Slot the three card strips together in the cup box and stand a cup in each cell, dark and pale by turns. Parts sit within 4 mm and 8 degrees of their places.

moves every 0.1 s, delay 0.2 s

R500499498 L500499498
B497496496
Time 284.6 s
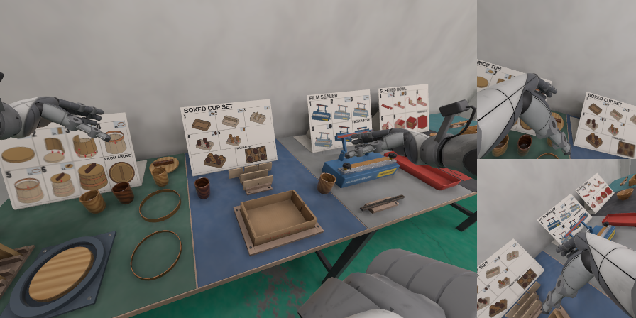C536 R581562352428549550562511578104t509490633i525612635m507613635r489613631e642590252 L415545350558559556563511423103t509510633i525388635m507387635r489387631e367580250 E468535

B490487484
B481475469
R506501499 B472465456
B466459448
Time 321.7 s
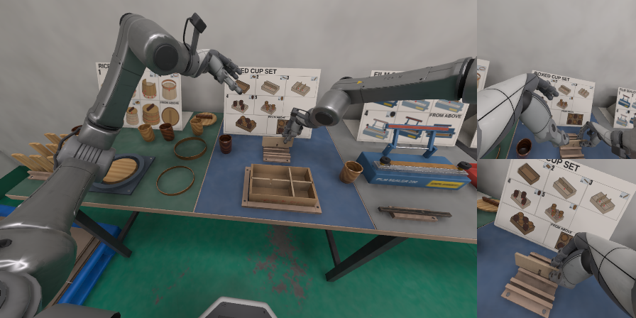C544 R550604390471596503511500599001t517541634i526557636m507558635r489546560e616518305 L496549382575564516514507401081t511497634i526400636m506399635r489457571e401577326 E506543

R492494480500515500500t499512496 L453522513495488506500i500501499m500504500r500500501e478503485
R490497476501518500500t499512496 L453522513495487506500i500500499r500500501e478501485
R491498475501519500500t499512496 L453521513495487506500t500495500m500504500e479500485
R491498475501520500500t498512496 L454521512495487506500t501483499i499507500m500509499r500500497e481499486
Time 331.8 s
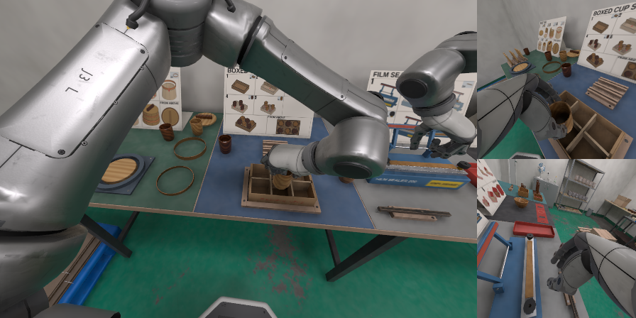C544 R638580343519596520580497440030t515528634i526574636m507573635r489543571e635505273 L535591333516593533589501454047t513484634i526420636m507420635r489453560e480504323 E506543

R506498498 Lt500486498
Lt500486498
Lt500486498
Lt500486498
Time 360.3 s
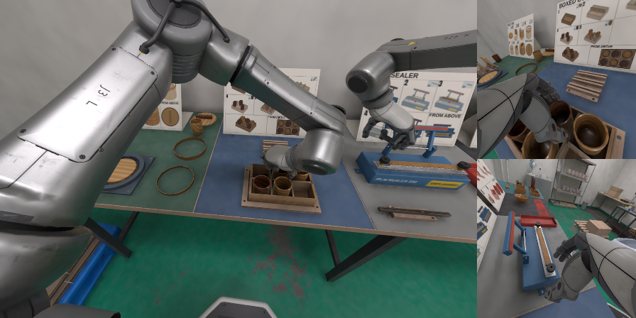C544 R616584361521595523575499434068t512509634i525593636m507593635r489543571e620507295 L537605349522594525574501432067t512492634i526408636m507408636r489456567e475510327 E506543

L497479482r500500502
L496487472
L496493467
L496496468
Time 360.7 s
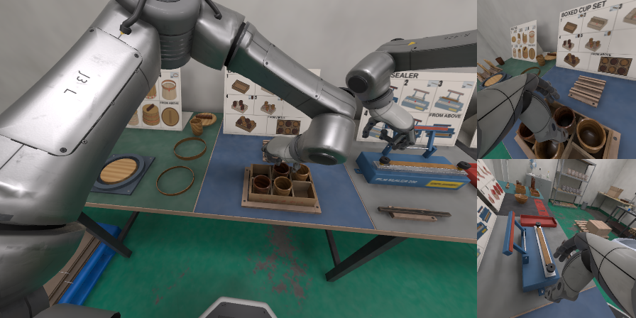C544 R616584361521595523575499434068t512509634i525593636m507593635r489543571e620507295 L537596344522594525574501432066t512491634i526408636m507408636r489456571e474504325 E506543

L497498476
L497499485
L498499493
hold
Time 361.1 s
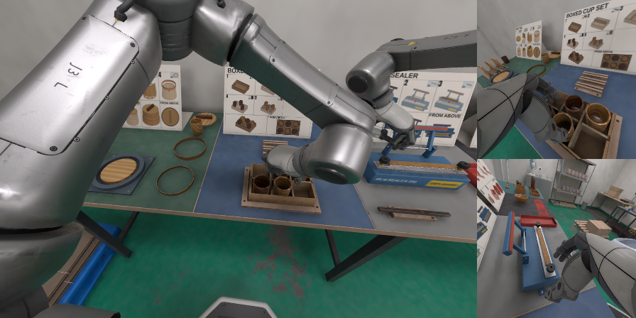C544 R616584361521595523575499434068t512509634i525593636m507593635r489543571e620507295 L536594333522594525574501432066t512491634i526408636m507408636r489456571e476502323 E506543

hold
hold
B501504501
B503511503
B505519506
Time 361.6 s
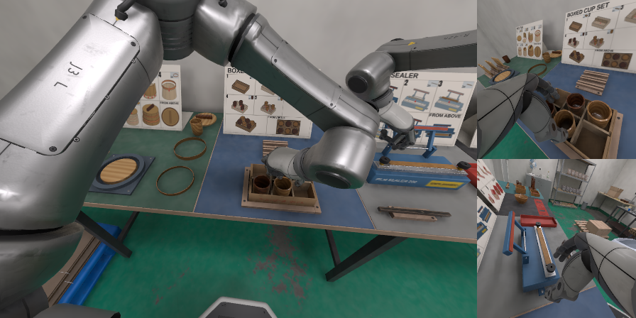C544 R616584361521595523575499434068t512509634i525593636m507593635r489543571e619507295 L536594332522594525574501432066t512491634i526408636m507408636r489456571e476502323 E506543

B507527508
B510535511
B512542513
B513548515
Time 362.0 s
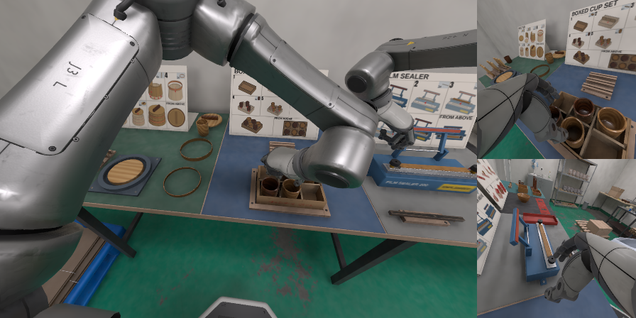C544 R616584361521595523575499434068t512509634i525593636m507593635r489543571e616507297 L535594332522594525574501432066t512491634i526408636m507408636r489456571e473502324 E506543

B514553516
B515558518
B516563520
B517566521
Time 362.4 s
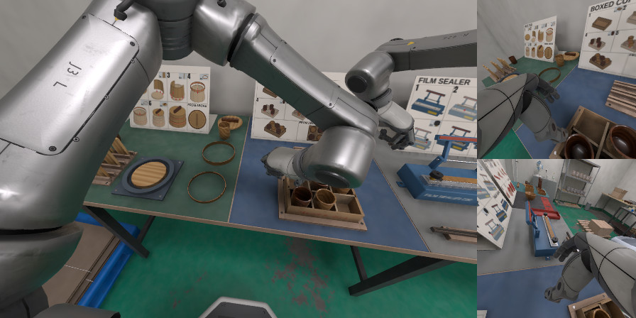C544 R616584361521595523575499434068t512509634i525593636m507593635r489543571e616507297 L535594332522594525574501432066t512491634i526408636m507408636r489456571e472502324 E506543

B518568521
B519569522
B519570522
B518570522
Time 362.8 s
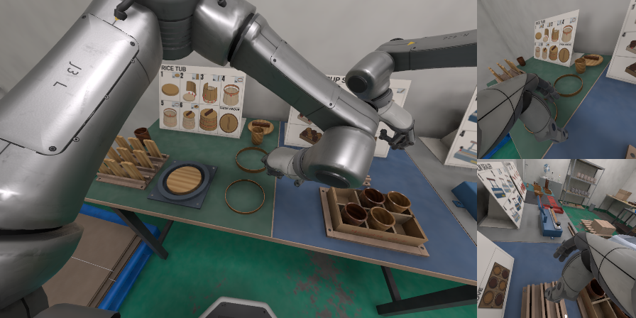C544 R616584361521595523575499434068t512509634i525593636m507593635r489543571e616507297 L535594332522594525574501432066t512491634i526408636m507408636r489456571e472502324 E506543

B517568521
B517565520
B517562519
B516558518
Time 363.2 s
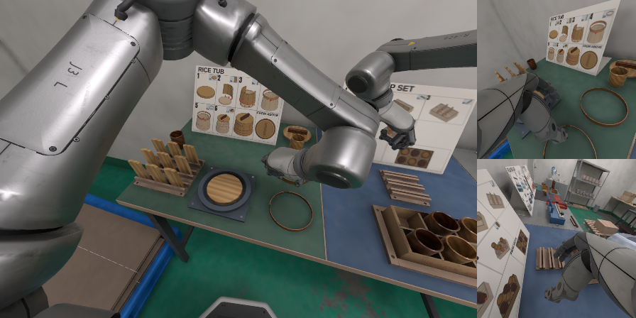C544 R617584360522595523575499434068t512509634i525593636m507593635r489543571e617507297 L536594332522594525574501432066t512491634i526408636m507408636r489456571e473502323 E506543

B514552517
B512547515
B510540512
B509533510
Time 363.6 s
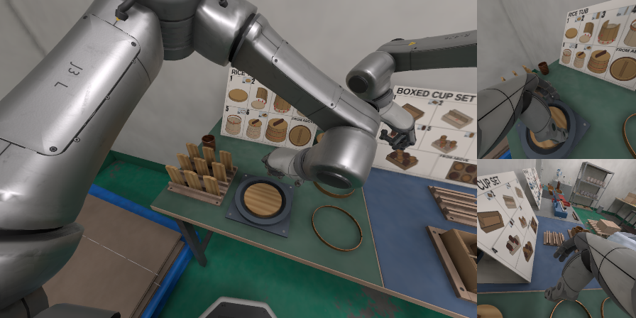C544 R617584360522595523575499434068t512509634i525593636m507593635r489543571e618507296 L536594332522594525574501432066t512491634i526408636m507408636r489456571e475502323 E506543

B507525508
B505517505
B503509503
hold
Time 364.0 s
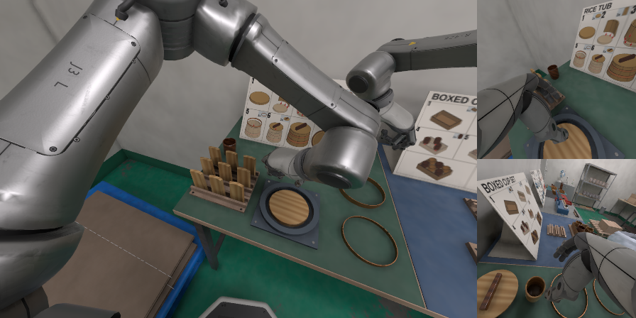C544 R617584360522595523575499434068t512509634i525593636m507593635r489543571e620507295 L536594332522594525574501432066t512491634i526408636m507408636r489456571e477502322 E506543

hold
hold
hold
hold
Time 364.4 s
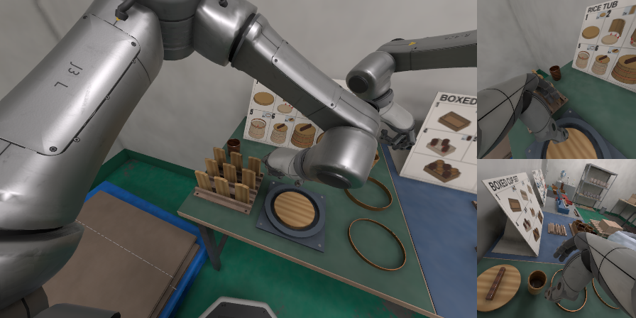C544 R617584361521595523575499434068t512509634i525593636m507593635r489543571e620507295 L536594332522594525574501432066t512491634i526408636m507408636r489456571e477502323 E506543

hold
hold
hold
R495499500500497500500t499497500i500504500m500504500 L496492497
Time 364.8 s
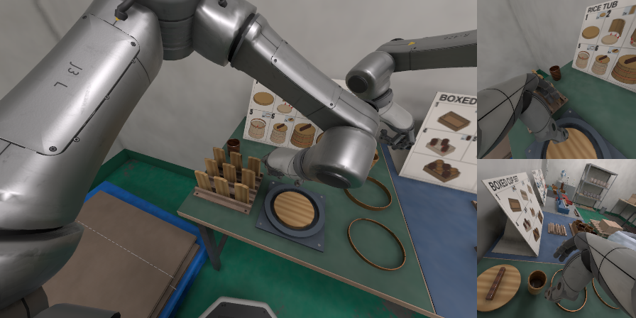C544 R616584361521595523575499434068t512509634i525593636m507593635r489543571e620507295 L536594332522594525574501432066t512491634i526408636m507408636r489456571e477502323 E506543

R489500501500494500500 L492482495
R481500502500489500500 L485470490
R475501503501484500500 L478462484
R471501504501481500500t500499500 L472460480
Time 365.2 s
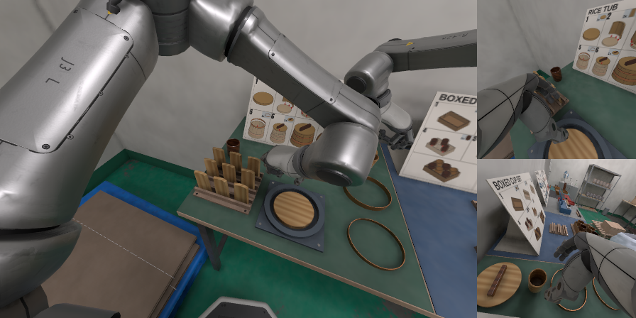C544 R614585361520595524579499438074t511506634i525596636m507596635r489543571e619506295 L533589331522594525574501432066t512491634i526408636m507408636r489456571e472497321 E506543

R471502504501481500500 L468465477
R471502505500481501500 L468476477
R471502506500481501500 L470486479
R471502506501481501500 L478494485
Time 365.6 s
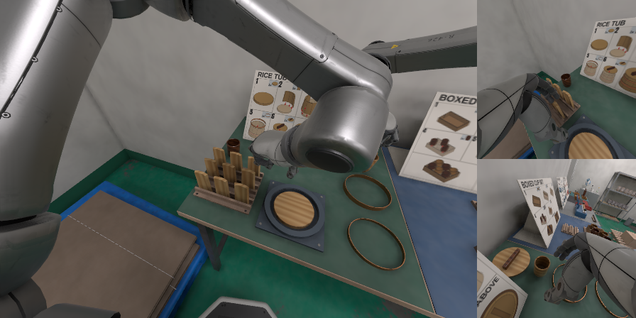C544 R602586364512595530592500462075t511505634i525596636m507596635r489543571e617505296 L522574322522594525573501432066t512491634i526408636m507408636r489456571e460487317 E506543

R471502505501481500500 L486497490
R472502505501481500500 L493499495
R472502505500481501500e493497504
R471502505500481501500 L499500499
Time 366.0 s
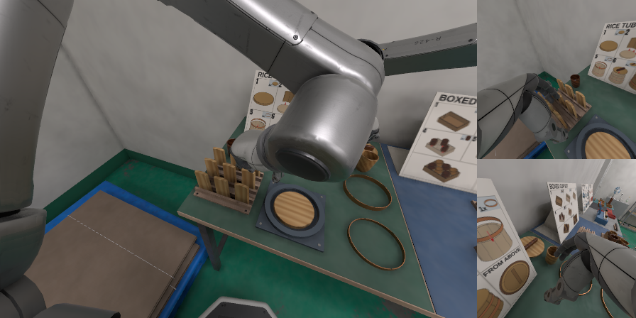C544 R589587367503595532599500489075t511505634i525596636m507596635r489543571e615504298 L514572317522594525574501432066t512491634i526408636m507408636r489456571e456484316 E506543

R471502505501481501500
R471502505501481501500
R471502505501481500500
R471502505501481500500
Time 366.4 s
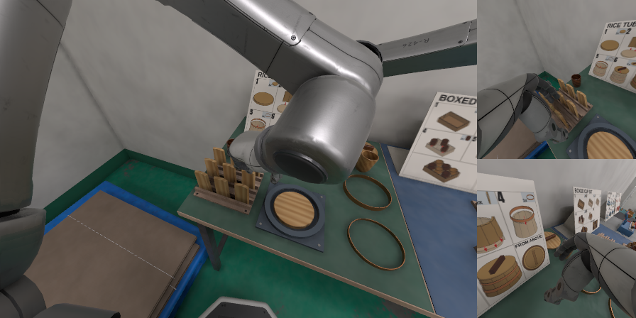C544 R577589369493595532598501517075t511505634i525596636m507596635r489543571e613503299 L514572317522594525574501432066t512491634i526408636m507408636r489456571e456485316 E506543

R471502506500481501500
R471502506500481501500
R471502506501481501500
R471502506501481501500
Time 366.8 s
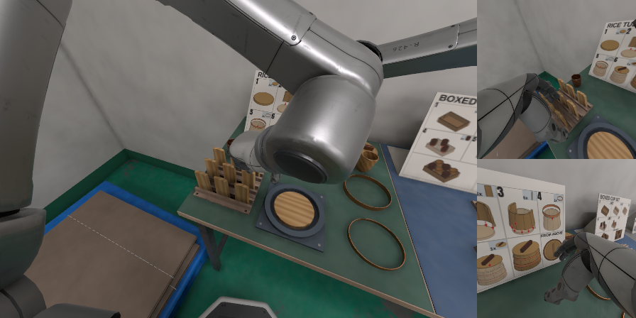C544 R565590372484595529590501544075t511505634i525596636m507596635r489543571e611504301 L514572317522594525574501432066t512491634i526408636m507408636r489456571e456485316 E506543

R471502506501481501500e495503505
R471502506501481501500
R471502506501482501500
R471502506501481501500
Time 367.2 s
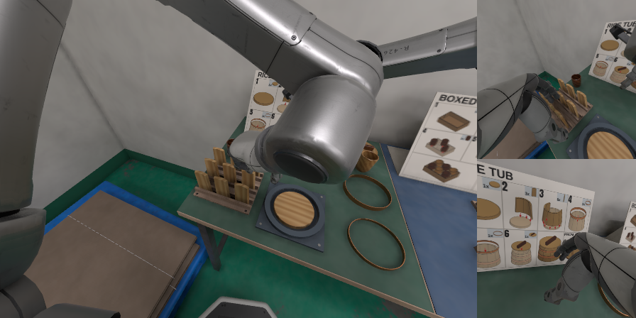C544 R552592375476594524574501568075t511505634i525596636m507596635r489543571e609505303 L514572317522594525574501432066t512491634i526408636m507408636r489456571e456484316 E506543

R472502506501481501500
R472502507501481501500
R471502507500481501500
R471502506500481501500
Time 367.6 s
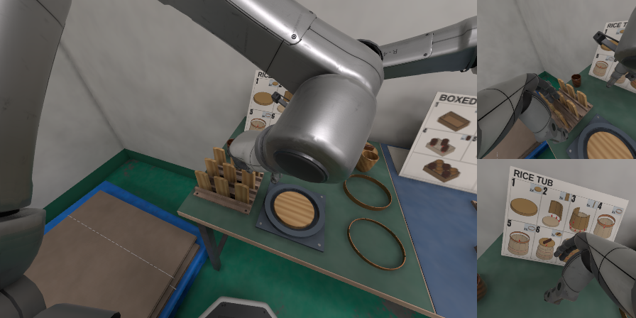C544 R540593377470594517552501585075t511505634i525596636m507596635r489543571e607508306 L514572317522594525574501432066t512491634i526408636m507408636r489456571e456484316 E506543

R471502506501481501500e492509509
R471502507501481501500
R470502507501481501500
R471502507501482501500
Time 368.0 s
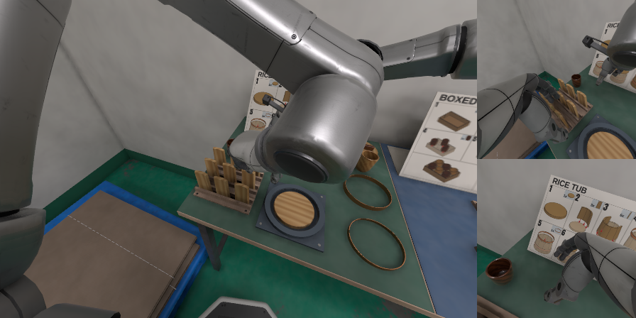C544 R527594380467594507526501597075t511505634i525596636m507596635r489543571e604511309 L514572317522594525574501432066t512491634i526408636m507408636r489456571e456484316 E506543

R471502507501482501500
R471502507500481502500
R470502507500481502500
R471503507501482501500
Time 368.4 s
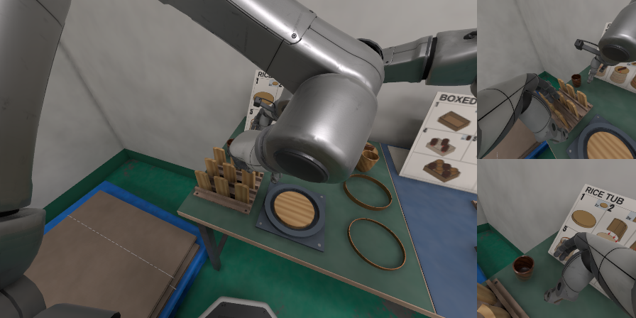C544 R515596382465594498498501600075t511505634i525596636m507596635r489543571e601518314 L514572317522594525574501432066t512491634i526408636m507408636r489456571e456484316 E506543

R472503507501482501500
R475502506501484502500
R480501505501487502500
R486501503500491501500
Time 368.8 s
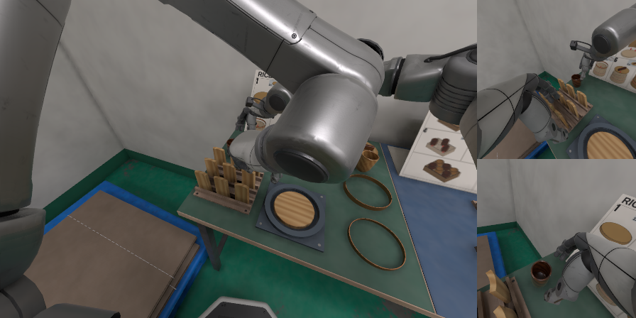C544 R503597385467594489471501596075t511505634i525596636m507596635r489543571e597531319 L514572317522594525574501432066t512491634i526408636m507408636r489456571e456484316 E506543

R491501501500495501500
R495500500500498501500
R498499499
hold
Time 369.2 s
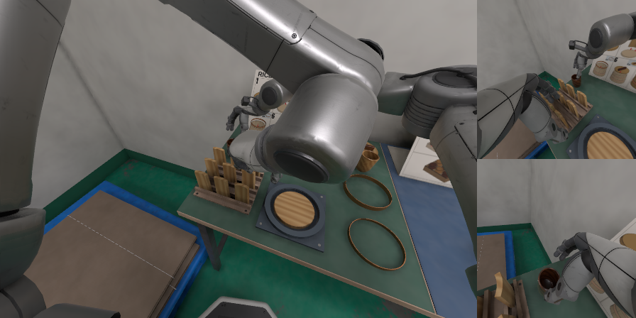C544 R497598386467593485460500592075t511505634i525596636m507596635r489543571e594536321 L514572317522594525574501432066t512491634i526408636m507408636r489456571e456484316 E506543

hold
hold
R499505497501500500500t500503500i500497500m500496500
R499511496501500499500t501504500i500496500m500495500
R499518496i500496500m500495500
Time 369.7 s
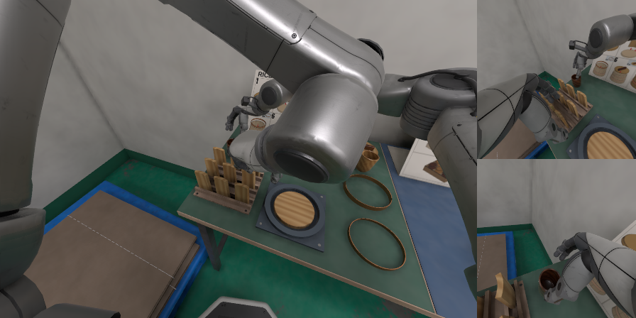C544 R497598386467593485460500592075t511505634i525596636m507596635r489543571e594537321 L514572317522594525574501432066t512491634i526408636m507408636r489456571e456484316 E506543

R499521497t501504500i500496500m500495500
R499517498t501504500i500496500m500495500
R500510499t501504500i500495500m500495500
R500504499t501504500i500495500m500495500
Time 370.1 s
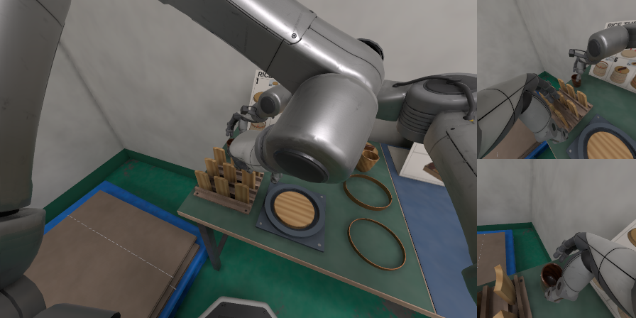C544 R497606385467593486460500592064t512510634i525591636m507590635r489543571e594540322 L514572317522594525574501432066t512491634i526408636m507408636r489456571e456484316 E506543

Rt501504500i500495500m500495500
Rt501504500i500495500m500495500
Rt501504500i500495500m500495500
Rt500499500i500495500m500499500
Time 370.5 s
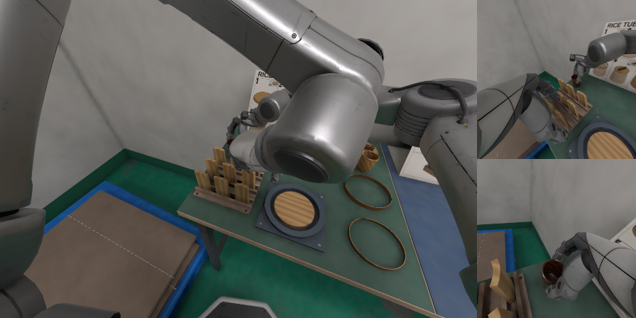C544 R497608385467593486460500592053t513515634i525585636m507583636r489543571e594541322 L514572317522594525574501432066t512491634i526408636m507408636r489456571e456484316 E506543

Rt500502500i500499500m500499500
Rt501508500i500498500m500497499r500500499
Rt501514498i500496499m500494498r500500497
R500498499t501514498i499494499m500493498
R500491499t501515498i499492499m499491498r500500497e499496500
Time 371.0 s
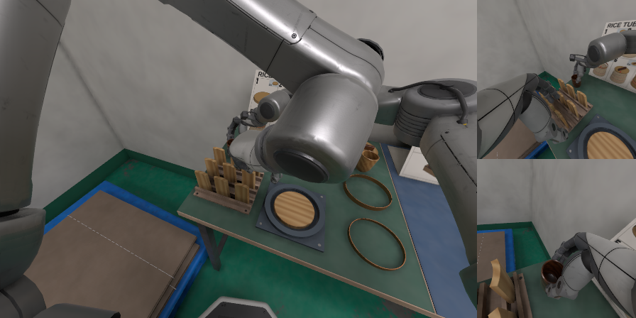C544 R497608385467593486460500592049t513516634i526582636m507582635r489543570e594541322 L514572317522594525574501432066t512491634i526408636m507408636r489456571e456484316 E506543

R500483499t501514498r500500497e500491499
R506476498t501514498r500500497
R514473497t501514498m500492498r500500497
R526470496t501514498i500494499r500501497
